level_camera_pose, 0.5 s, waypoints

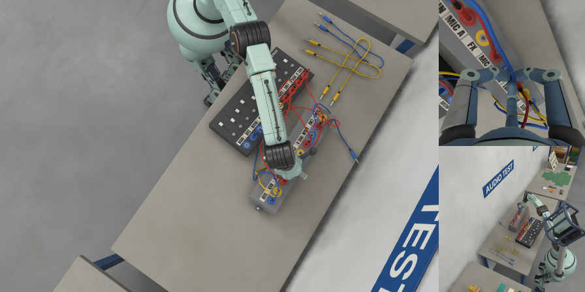R 259 1142 152, 35 94 -5, -11 -1 -99, 7, tips 0 -12 133, 10 5 134, -11 6 134. Base. Camera 2143, 0 98 21, 100 0 0
R565785288535594495489499401007t500500500i500500500m500500500 B500500500

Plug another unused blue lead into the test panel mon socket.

R565786288535594495489499401009t500519485i477487476m525486475
